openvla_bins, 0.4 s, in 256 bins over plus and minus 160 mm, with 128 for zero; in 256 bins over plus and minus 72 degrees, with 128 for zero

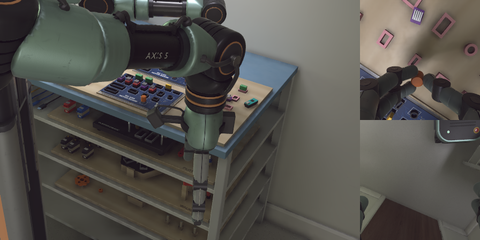R 26 99 787, -7 83 55, 0 -56 83, 126, tips 0 -75 146, 12 74 147, -12 74 147. L 78 -111 1482, -6 82 57, 9 58 -81, 6, tips 0 12 145, 12 -11 146, -12 -12 146. Base. Camera 1584, 6 -83 -55

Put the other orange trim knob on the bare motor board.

128 128 128 128 128 128 255 128 128 128 128 128 128 128 128 128 63 142 102 125 183 163 0 128 129 128 128 127 128 128 127 128 128 128 128
